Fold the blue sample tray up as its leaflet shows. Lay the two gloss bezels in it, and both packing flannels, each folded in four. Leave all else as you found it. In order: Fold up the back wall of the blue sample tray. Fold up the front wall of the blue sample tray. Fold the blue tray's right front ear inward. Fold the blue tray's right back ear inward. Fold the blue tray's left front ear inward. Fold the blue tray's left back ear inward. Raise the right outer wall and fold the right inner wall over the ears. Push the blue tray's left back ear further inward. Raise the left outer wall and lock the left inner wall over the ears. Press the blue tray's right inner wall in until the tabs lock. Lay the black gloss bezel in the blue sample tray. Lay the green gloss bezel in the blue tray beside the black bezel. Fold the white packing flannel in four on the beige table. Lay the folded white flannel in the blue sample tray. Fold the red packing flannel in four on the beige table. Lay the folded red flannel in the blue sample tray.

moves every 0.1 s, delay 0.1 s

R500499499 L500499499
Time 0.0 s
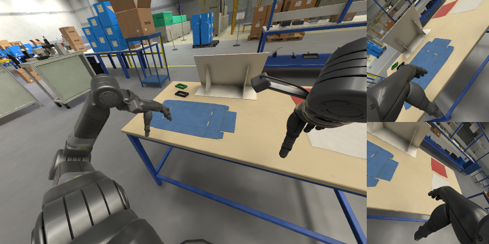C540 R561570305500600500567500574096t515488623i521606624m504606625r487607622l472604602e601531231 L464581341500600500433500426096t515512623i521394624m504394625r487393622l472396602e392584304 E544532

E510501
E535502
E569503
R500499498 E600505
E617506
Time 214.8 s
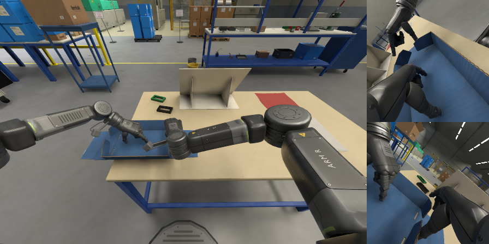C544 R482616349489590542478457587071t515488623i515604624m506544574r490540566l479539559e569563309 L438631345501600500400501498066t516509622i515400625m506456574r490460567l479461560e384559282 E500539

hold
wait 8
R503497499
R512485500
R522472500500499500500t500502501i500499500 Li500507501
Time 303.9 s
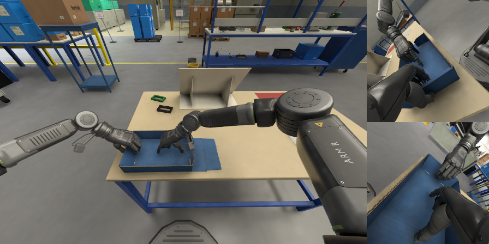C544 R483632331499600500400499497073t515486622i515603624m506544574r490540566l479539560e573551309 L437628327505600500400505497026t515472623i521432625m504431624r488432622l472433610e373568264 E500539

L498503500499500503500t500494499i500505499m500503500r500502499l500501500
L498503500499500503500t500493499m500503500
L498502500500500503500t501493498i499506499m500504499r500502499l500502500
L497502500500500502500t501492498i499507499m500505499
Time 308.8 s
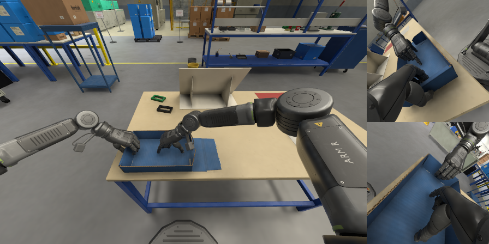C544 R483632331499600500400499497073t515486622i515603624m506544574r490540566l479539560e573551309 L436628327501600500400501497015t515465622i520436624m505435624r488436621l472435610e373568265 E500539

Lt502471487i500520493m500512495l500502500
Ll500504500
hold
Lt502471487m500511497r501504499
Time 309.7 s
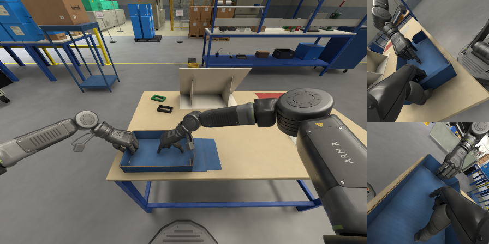C544 R483631331499600500400499497072t515486622i515603625m506544574r490540566l479539560e573551309 L435628327500600500400500497003t515461622i522442624m503442623r488440620l472441610e373568264 E500539

Lt503473487r500501500
Lm501509497l501502499
Ri501488503
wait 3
Li498515494r500502500
hold
hold
Ri501489502 Lr500503499
hold
hold
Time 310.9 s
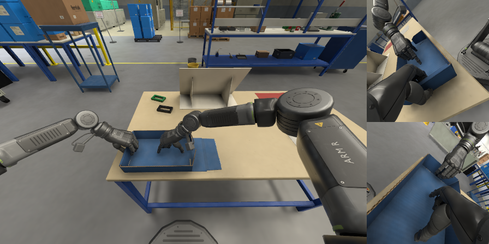C544 R483631331499600500400499497072t515486622i515603624m506544574r490540566l479539560e573551309 L435628327500600500400500497003t515461622i522443624m504442624r488442620l473442609e373568264 E500539

hold
hold
Ri500488503
hold
hold
hold
Lm501508496r500504499l499502500
hold
hold
Lr501504498l501500500
hold
hold
hold
Li498514494l500502499
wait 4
Ri501488503
hold
hold
hold
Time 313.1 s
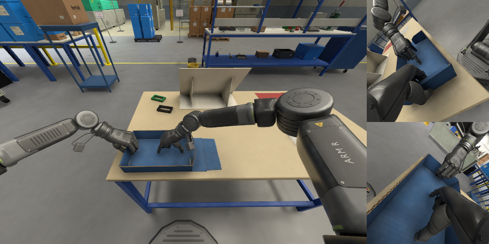C544 R483631331499600500400499497072t515486622i515603625m506544574r490540566l479539560e573551309 L435628327500600500400500497003t515461622i520443624m504442624r488442620l472442609e373568265 E500539

hold
hold
Lt503473487m500507497r500505498
hold
hold
Rt500507502
hold
hold
Rt499507501
hold
Li500514495r501506497l500502500
Rt499507502
Rt499506502
Li499513494l500500499
hold
Ri500489502
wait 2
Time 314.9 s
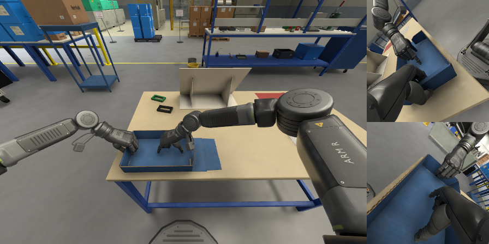C544 R483631331498600500400498497072t515486622i515602625m506544574r490540566l479539560e573551309 L435628327500600500400500497003t515461622i521443624m504442624r488443620l472442609e373568265 E500539

hold
hold
Rt500506501
hold
hold
hold
Ri501488503
hold
hold
hold
Lt502474488i499513495m500506498r500506496l500502500
hold
hold
hold
hold
hold
hold
Rt499506501
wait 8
Ri500488502
hold
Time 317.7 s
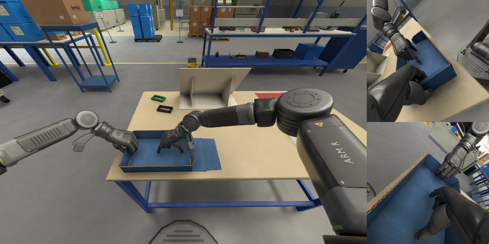C544 R483631331499600500400499497072t515486622i515603624m506544574r490540566l479539560e573551309 L435628327500600500400500497004t514462622i520443624m504443624r487443619l472443609e373568265 E500539

L502504501
Ri500488503 L502506501
L502508501
L502509501
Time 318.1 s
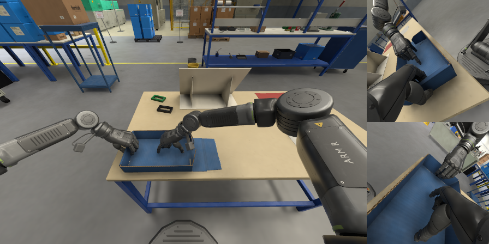C544 R483632331499600500400499497072t515486622i515603624m506544574r490540566l479539560e573551309 L435628327500600500400500497004t514462622i520443624m504443624r487443619l472443609e373568265 E500539

hold
L501510501t505469484i500515493m501506497r500499502l501500500
Ri501488503
hold
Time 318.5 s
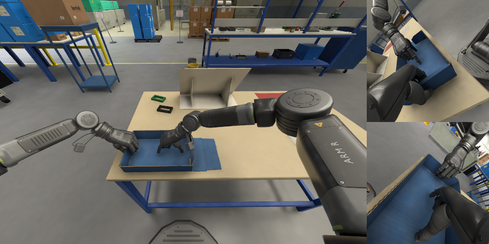C544 R483632331499600500400499497072t514486622i515603624m506544574r490540566l479539560e573551310 L435629327500600501400500497003t515461622i522443624m504443624r487442620l472442609e373568265 E500539

Rt500506502 L502511500r501502500l501502500
Rt501506502
hold
Rt501507501i502489502 Lr500503499l500501500
hold
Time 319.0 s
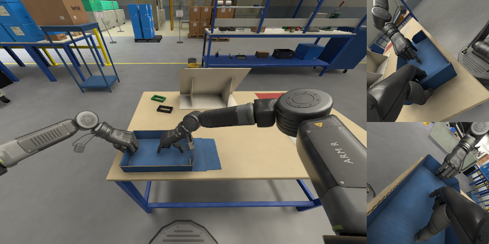C544 R483632331498600500400498497072t514486622i515602625m506544574r490540566l479539560e573551310 L435629327501600501400501497003t516461622i523443624m505442624r488442621l473442609e373568265 E500539

hold
Rt501506502
Rt501507502i501488503
hold
Rt501507502
hold
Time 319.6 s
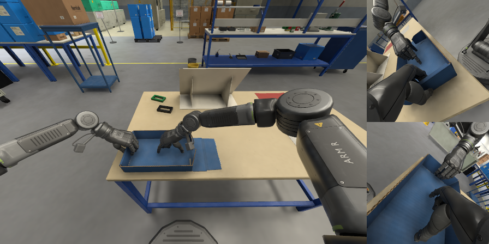C544 R483632331499600500400499497072t515486622i515603624m506544574r490540566l479539560e573551310 L435629327500600501400500497003t516461622i523443624m505443624r488442621l473442610e373568265 E500539

Rt501506501
hold
hold
hold
Rt501506502
Rt501506501
Rt501506502
hold
hold
hold
Rt502506501
hold
hold
hold
Rt502506502
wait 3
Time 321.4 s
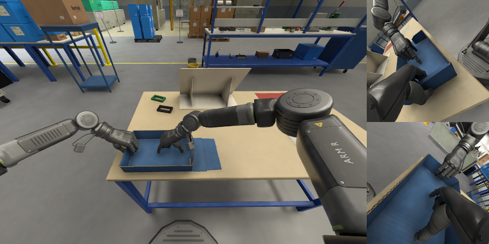C544 R483632331498600501400498497072t515486622i515602625m506544574r490540566l479539560e573551310 L435629327500600501400500497003t516461622i523443624m505443624r488442621l473442610e373568265 E500539

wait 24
Ri502489503
hold
hold
Rt501505501
hold
hold
Ri501489503 L501503501
L501505500t503477489i498512495m500505498
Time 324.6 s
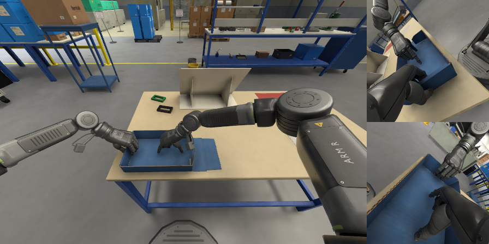C544 R483632331499600501400499498071t515487622i516603625m506544574r490540566l479539560e573551310 L435629327500600501400500497003t516461622i523443624m505443624r488442621l473442610e373568265 E500539

Lt501492497i499504498m500502499r500501500l500501500
Ri500489502 L502505500t500501500i501500500m500500499r500499500l500499500
Ri500490502 L503505500t500501500i501499500m500499500l500498500
Lt500501500i500498500m500498500r500498500l500497500
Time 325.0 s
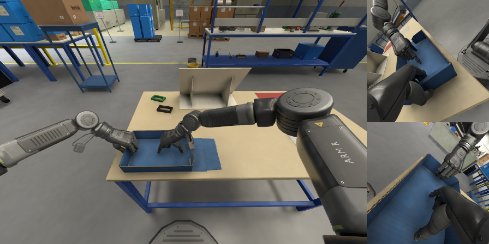C544 R483631331499600500400499497071t516487622i516603625m506544574r490540566l479539560e573551309 L435629327500600500400500497006t516464623i523442624m505442623r488441621l473442610e373568264 E500539

Ri500490502 Lt500501500i500498500m500497501r500497500l500497500
Lt500505500i500494500m500494500r500493500l500494500
Rt500505501 Lt500507501i499494501m500495501l500492500
Ri500489503 Lt500507501m500496501r500495501l500493500
